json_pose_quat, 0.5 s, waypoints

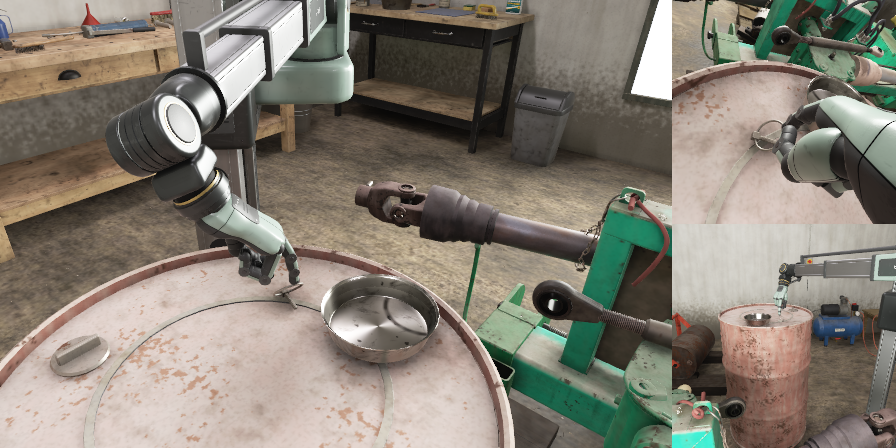R -59 -750 919, -15 0 -99, 98 13 -14, 0, tips 33 78 94, 29 110 121, 5 40 64, -10 38 59. Camera 12 -1285 1313, 7 87 -50, 100 -7 1
{"arm": {"position": [-0.059, -0.750, 0.919], "rotation": [0.056, -0.657, -0.750, 0.047], "gripper": 0.000, "thumb": [0.033, 0.078, 0.094], "index": [0.029, 0.110, 0.121], "middle": [0.005, 0.040, 0.064], "ring": [-0.010, 0.038, 0.059]}}

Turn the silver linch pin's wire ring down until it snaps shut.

{"arm": {"position": [-0.054, -0.764, 0.897], "rotation": [0.057, -0.657, -0.750, 0.047], "thumb": [0.033, 0.079, 0.095], "middle": [0.005, 0.039, 0.064]}}
